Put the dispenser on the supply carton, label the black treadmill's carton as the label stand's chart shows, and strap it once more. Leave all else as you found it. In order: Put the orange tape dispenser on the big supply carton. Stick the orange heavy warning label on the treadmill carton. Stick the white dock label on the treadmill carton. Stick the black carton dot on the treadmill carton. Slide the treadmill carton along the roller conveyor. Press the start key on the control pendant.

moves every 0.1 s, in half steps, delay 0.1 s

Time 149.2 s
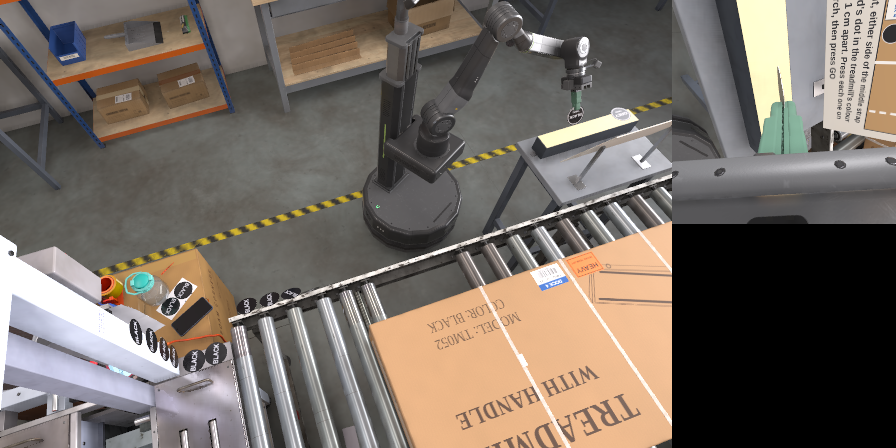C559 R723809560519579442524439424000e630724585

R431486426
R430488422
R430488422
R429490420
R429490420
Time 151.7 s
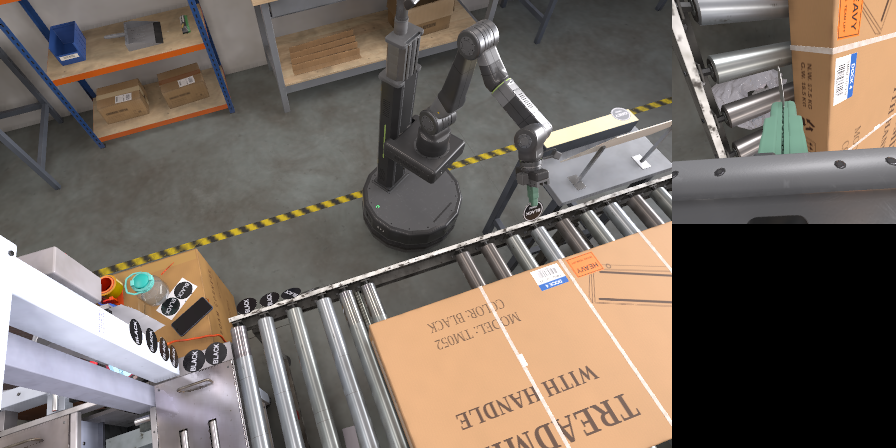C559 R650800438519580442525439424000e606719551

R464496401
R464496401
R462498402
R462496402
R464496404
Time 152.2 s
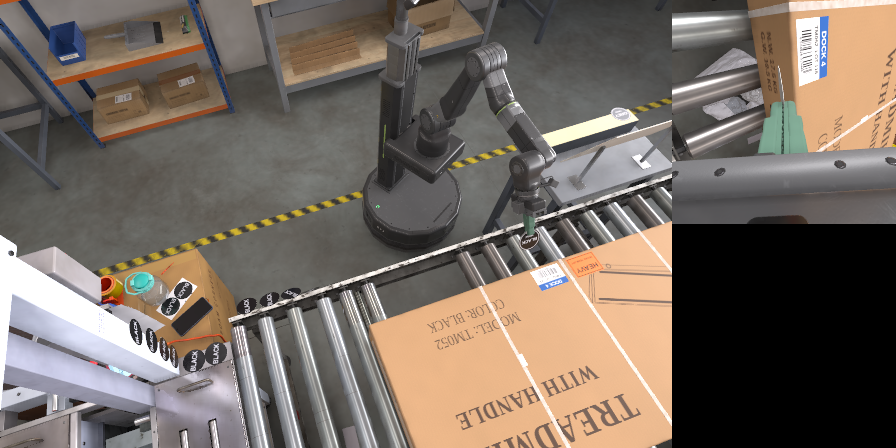C559 R640800410519580443525440424000e609727530

R464496404
R464496408
R471496425
R480496449
R490496475
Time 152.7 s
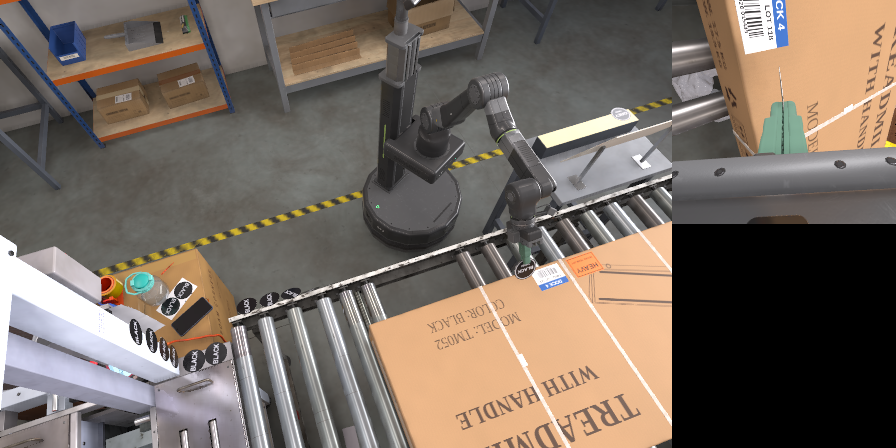C559 R631799387518580443525440424000e610737512

hold
hold
hold
R499498503
hold
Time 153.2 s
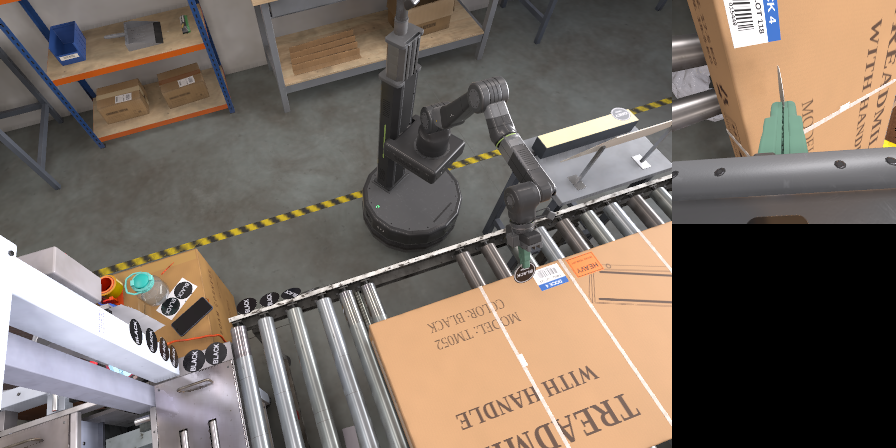C559 R631799386518579442524439424000e610738512

R501496504
hold
R501496504
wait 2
R504512492
R507528478
R510546469
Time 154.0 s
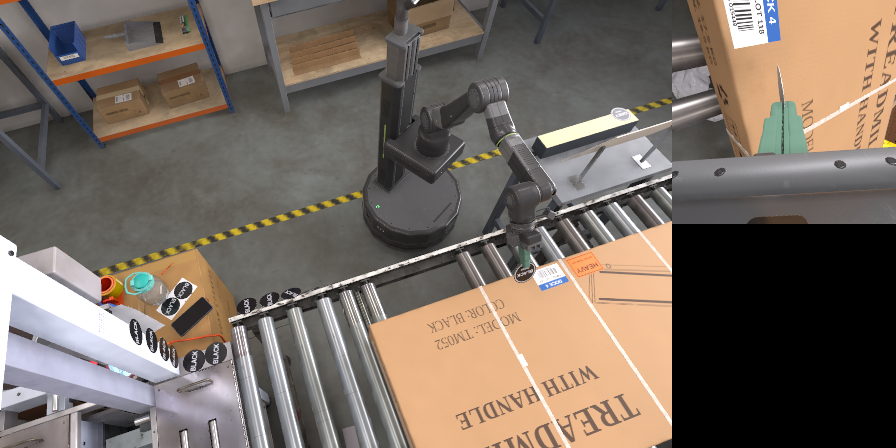C559 R632801385518579442524439424000e611740509

R511552470502500499500
R505552489503500501500
R497546509504500502500
R496536515506500501500
R498530511507500503500
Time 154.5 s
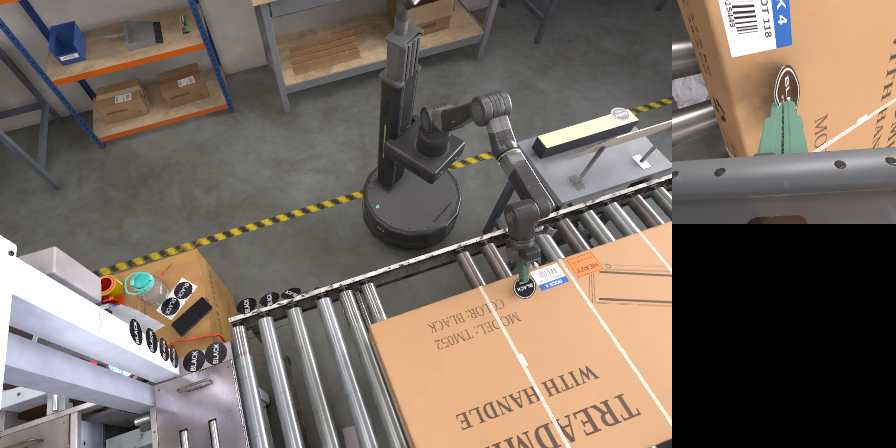C559 R633815381518581445525442423000e612745503

R498528508507500503500
R500524507506500501500
R499512506
hold
R499512506504500502500
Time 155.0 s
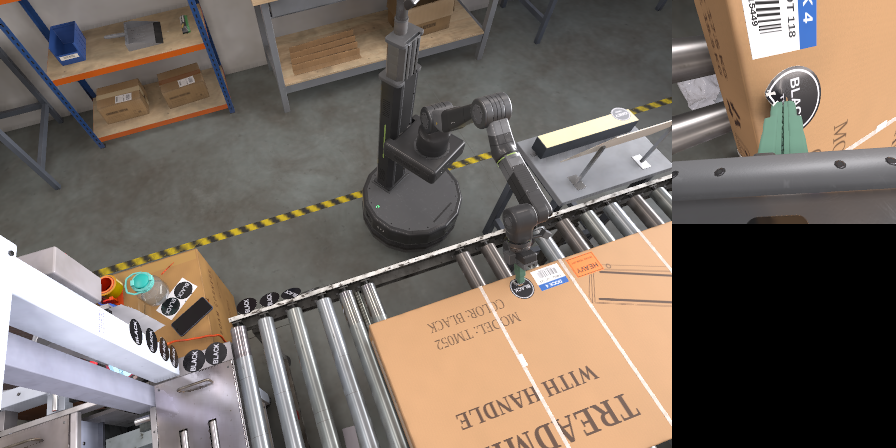C559 R633819382517583447525444421000e613746502

hold
hold
R499498503500500500500
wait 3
R499498503500500500500
hold
hold
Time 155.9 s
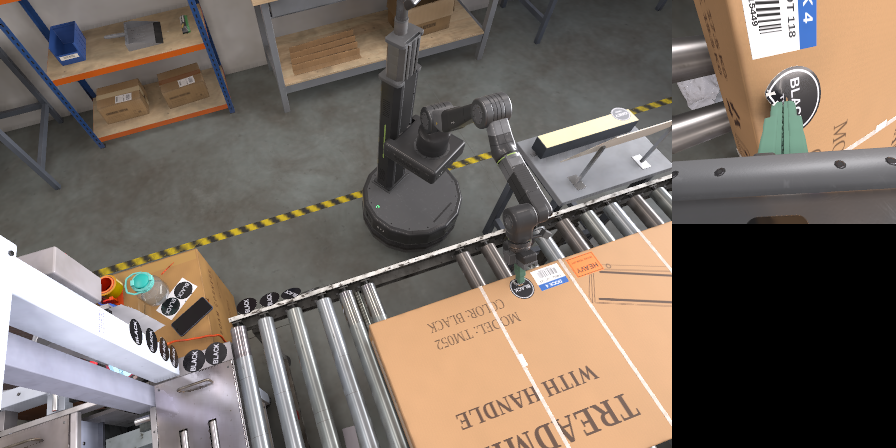C559 R633819382517583447526444421000e613746502

hold
R499498503500500500512
hold
hold
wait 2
R498494511503500501500
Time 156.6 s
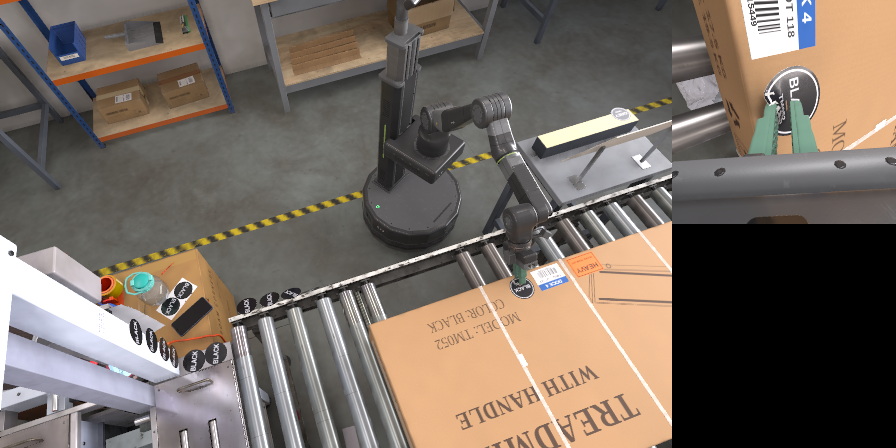C559 R633819382517583447525444421011e613746502

R493484522506498501500
R493472522
R496466515500500500500
R510476479
R525496430
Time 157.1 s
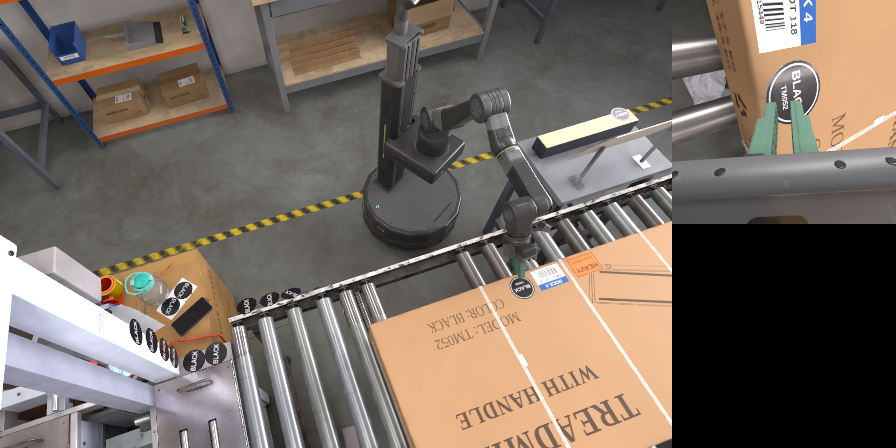C559 R632813384517584449526446420012e612744504

R525522427
R512532465
R501526494
R498522504
R499518506
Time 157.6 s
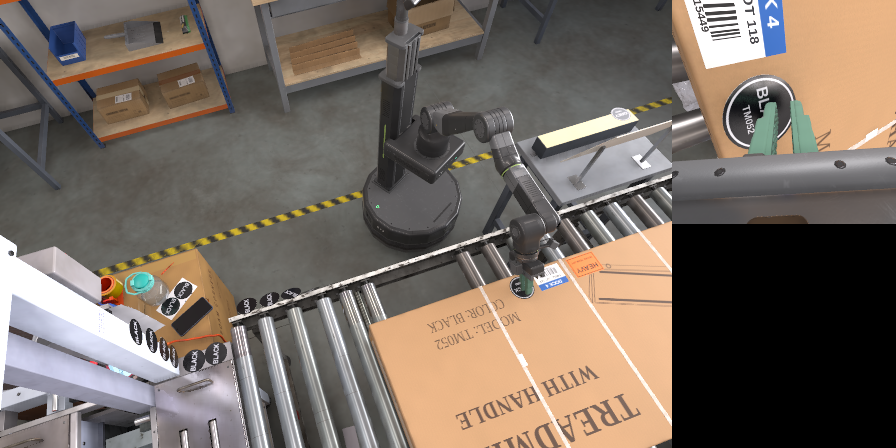C559 R636819374517584448526446420011e615754495

R498516508
R496516515
R492514527
R488512539
R485512546
